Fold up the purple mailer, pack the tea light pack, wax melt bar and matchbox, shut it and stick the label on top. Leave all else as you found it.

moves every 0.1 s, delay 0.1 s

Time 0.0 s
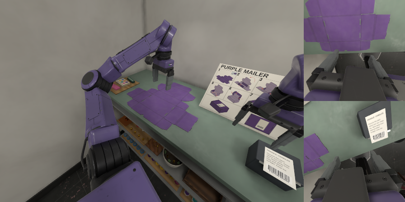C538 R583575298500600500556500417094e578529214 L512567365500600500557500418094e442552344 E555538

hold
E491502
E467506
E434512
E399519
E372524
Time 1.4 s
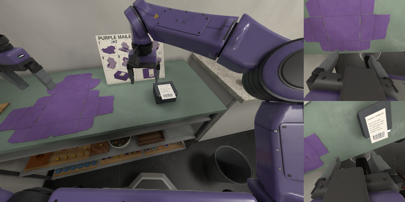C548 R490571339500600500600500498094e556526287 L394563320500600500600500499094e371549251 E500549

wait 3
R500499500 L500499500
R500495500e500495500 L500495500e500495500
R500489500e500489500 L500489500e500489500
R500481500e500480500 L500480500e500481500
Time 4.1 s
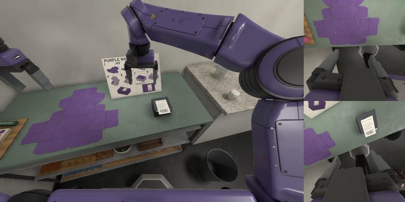C548 R490571339500600500600500499094e555526287 L394563320500600500600500499094e371549250 E500549

B500500499
B499500495
B498500487
B496500477
R502499500 B495500468
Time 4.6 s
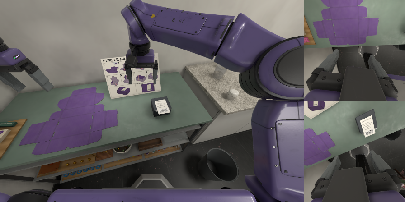C548 R490571339500600500600500499094e556526286 L394563320500600500600500499094e372549251 E500549

L502499500 B493500460
B492500453
B490500445
R501500499 L501500500 B489501438
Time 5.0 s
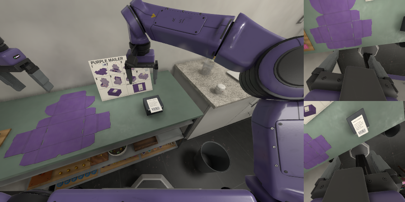C548 R490571339500600500600500499094e557526285 L394563320500600500600500499094e372549252 E500549

B488501432
L502499500 B488501427
B487501422
R501499500 B486501418
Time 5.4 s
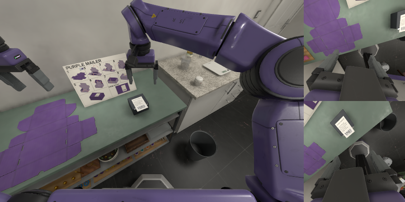C548 R490571339500600500600500499094e556526287 L394563320500600500600500499094e371549250 E500549

B485501415
B485501413
L501499500 B484501410
B484501410
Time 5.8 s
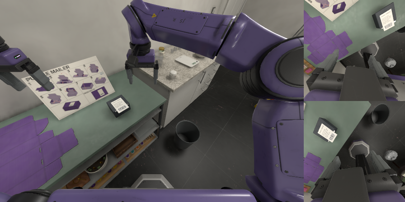C548 R490571339500600500600500499094e556526287 L394563320500600500600500499094e371549250 E500549

B485501410
B485501412
B485501413
B485501417
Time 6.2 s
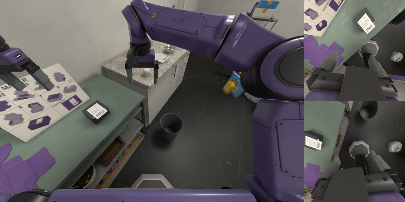C548 R490571339500600500600500499094e558526284 L394563320500600500600500499094e372548253 E500549

B487501420
L500500499 B487501426
B488501431
B489501437
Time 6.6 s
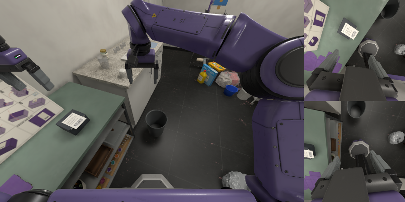C548 R490571339500600500600500499094e557526285 L394563320500600500600500499094e372549253 E500549

R499500499 L499500499 B491501444
L499500499 B492501452
B493501460
R499500500 B494501468
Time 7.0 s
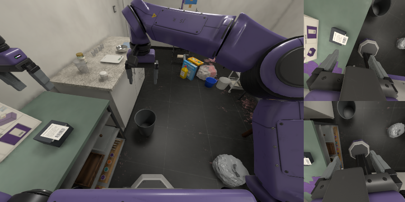C548 R490571339500600500600500499094e556526287 L394563320500600500600500499094e371549250 E500549

L499500499 B496501476
R499500500 L499500499 B497500485
R498500500 L498500499
B495500504
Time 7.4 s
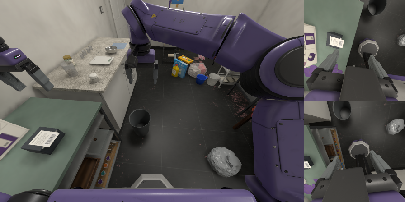C548 R490571339500600500600500499094e555526287 L394563320500600500600500499094e371549250 E500549

B488500516
B478500529
L499498495 B469499541
L499498494 B461498553
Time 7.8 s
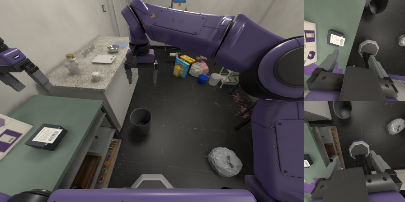C549 R490572339500600499600500499094e554526285 L393563319500600499600500499094e370549245 E500549

R498498496 B453498562
L499499497 B446497568
B441496575
L501498497 B437495582
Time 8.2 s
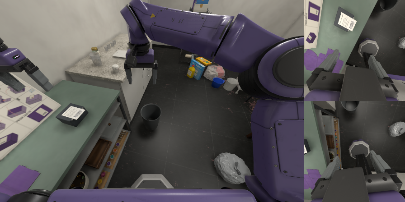C548 R489571339500600500600500499094e553526285 L393563319500600500600500499094e370549242 E500549

L500499496 B434495584
R500499498 B432495585
B432495586
B434495584
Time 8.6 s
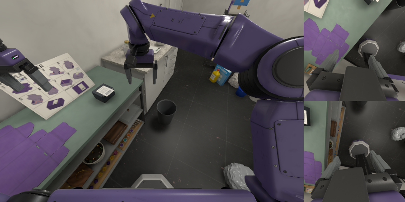C548 R489571339500600500600500499094e553526286 L393563319500600500600500499094e370549242 E500549

B437495580
L502499501 B441495575
B446496568
B452497558
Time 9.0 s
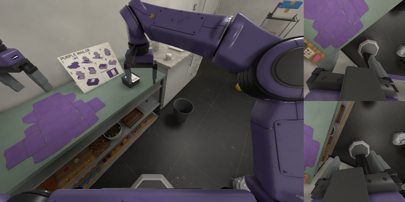C548 R489571339500600500600500499094e554526286 L393563319500600500600500499094e371549244 E500549

R503500502 L503500502 B459497548
L503500503 B468498539
R503501502 B477498528
L502501504 B486499515
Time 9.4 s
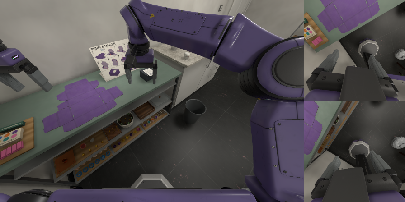C548 R489571339500600500600500499094e555526288 L393563319500600500600500499094e371549249 E500549

R503502504 L503501505
hold
R502501503
L500500501
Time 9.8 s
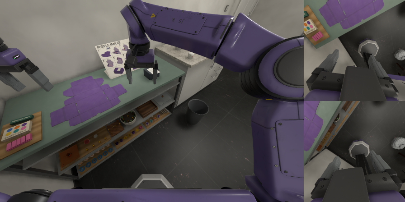C548 R490571339500600500600500499094e555526288 L394563319500600500600500499094e371549250 E500549

hold
hold
hold
hold
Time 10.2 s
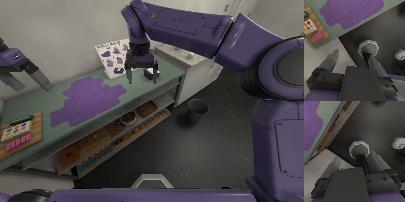C548 R490571339500600500600500499094e555526288 L394563320500600500600500499094e371549250 E500549

hold
R500500501
R500501503502501500500
R501502509504502500500
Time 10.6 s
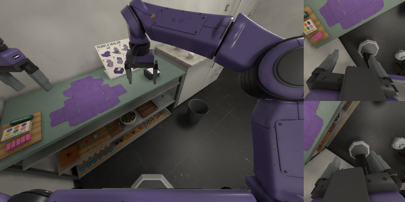C548 R490571339500600500600500499094e555526287 L394563319500600500600500499094e371549250 E500549

R503504516507503501500
R504506523510503501500
R504507529514504502500
R503506535517505502500
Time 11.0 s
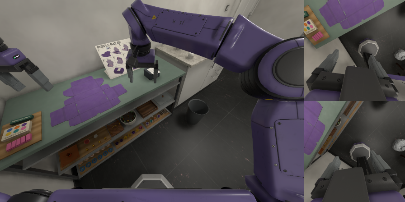C548 R490572343499600506600501496094e556526288 L394563319500600500600500499094e371549250 E500549

R502505540519506504500
R501504544521506506500
R500503548523505508500
R497500550526504510500e512504504
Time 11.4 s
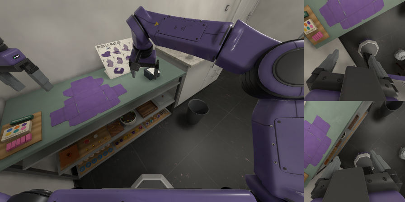C548 R491575358496595530599507490094e559528290 L394563319500600500600500499094e371549250 E500549

R494497550527503513500e513504504
R490493549527502516500e514505504
R485490545527499519500e515507505
R480487539526496521500e516508505
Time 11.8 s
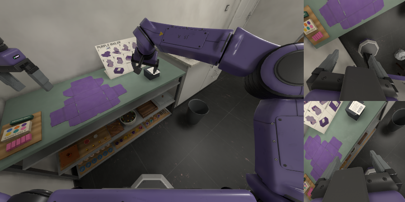C548 R490574373487584554597521490094e562530291 L394563319500600500600500499094e371549250 E500549

R475485531524492524500e517509505
R470483521522489526500e518510506
R467483511519485528500e518510505
R467482501516482529500e518511505
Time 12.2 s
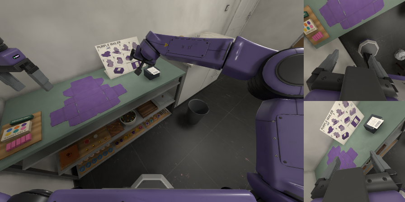C548 R481569385462556573587549508094e569533293 L394563319500600500600500499094e371549250 E500549

R470486494513479528500e517511504
R476491489509478524500e515510504
R483501486504478519500e511509504
R491512484499479512500e509508504
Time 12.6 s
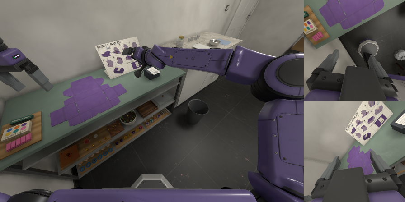C548 R471564384432529568564569534094e573536294 L394563319500600500600500499094e371549250 E500549

R497525482494479506500e507508503
R503537479490480499500e506507503
R510548477486481493500e505506502
R517557475482483487500e504505502
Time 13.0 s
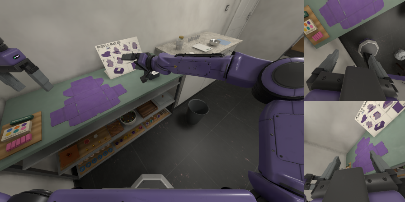C548 R470573378417528548550575543094e576539295 L394563319500600500600500499094e371549250 E500549

R526565475479487482500e504505502
R536570477478491478500e504504502
R545571480478495474500e503503501
R553569483479498472500e503504501
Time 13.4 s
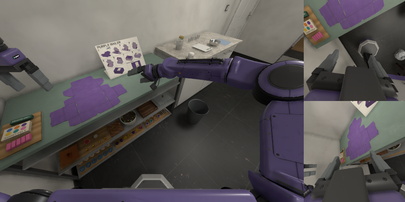C548 R479594370419552527559574533094e578540296 L394563319500600500600500499094e371549250 E500549

R560565486480502470500e502503501
R565560490482506469500e502503501
R567552493485508469500e502503501
R566545496488510470500e501504502
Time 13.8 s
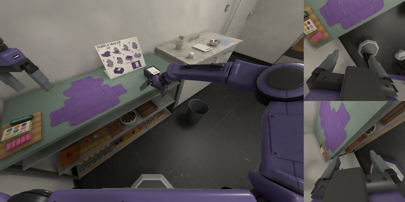C548 R496613365438577514578559519094e579541296 L394563319500600500600500499094e371549250 E500549

R564537498490511471500e501503501
R560530500493511474500e500502501
R555523501495511476500e500502501
R548517502497510480500e501502501
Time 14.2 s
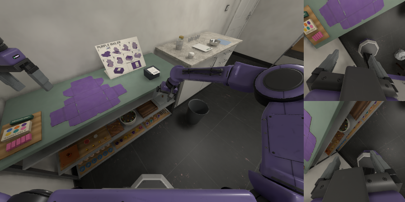C548 R519628364471595508596529501094e580543296 L394563319500600500600500499094e371549250 E500549

R540512502498508483500e500501501
R531508502499506487500e500501501
R521505502500504491500e499500500
R512502501500503495500
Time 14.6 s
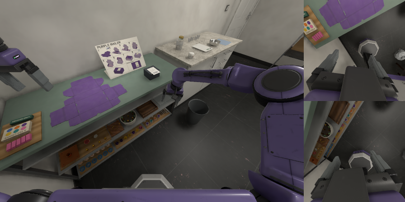C548 R532632364490599507599510491094e580543296 L394563319500600500600500499094e371549250 E500549

hold
hold
hold
R500500500
L500500501
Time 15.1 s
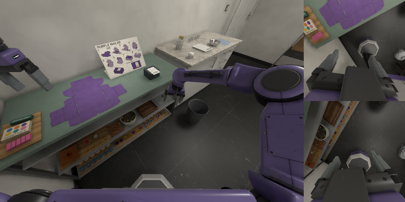C548 R534632365494600507599507489094e580543296 L394563319500600500600500499094e371549250 E500549

L498502503501502502500
L495505506501505504500
L492509511502509507500
L489512516503513509500
L486515521504516512500
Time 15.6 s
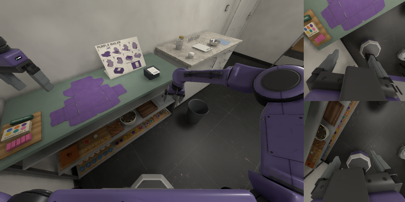C548 R534632365493600507599507489094e580543296 L392564321497600501600504495094e371549251 E500549

L484517526504520515500
L482519531505524517500
L482521536505528519500
L483522542505531521500
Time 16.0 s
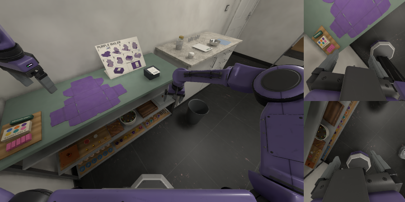C548 R534632365493600508599507489094e580543296 L386570331480598509593522470094e371550254 E500549

L486523547505535523500
L491523552506539524500e500512513
L497524555506542525500e499516513
L504525558506545526500e499517513
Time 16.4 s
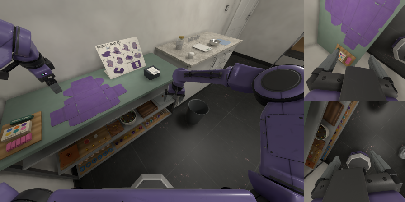C548 R534632365493600508599507489094e580543296 L382578346463589526565545439094e372553258 E500549

L512525560506549528500e499517512
L518524561505552532500e500516512
L523523561505555538500e500517511
L528523559504558544500
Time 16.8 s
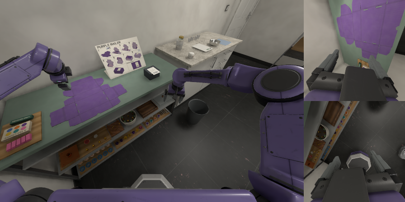C548 R534633365494600508599507489094e580543296 L386587366458573554506561421094e372559263 E500549

L538525555504560548500
L550527548505561550500
L560527541507559550500
L571518537511560554500e508501516
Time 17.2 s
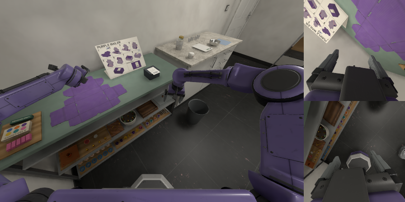C548 R534633365494600508599507489094e580543296 L399595385471550582428545447094e373562267 E500549

L587498540516564567500
L610481542523570586500
L630479536530574601500e537487547
L640494520535574609500e543491549
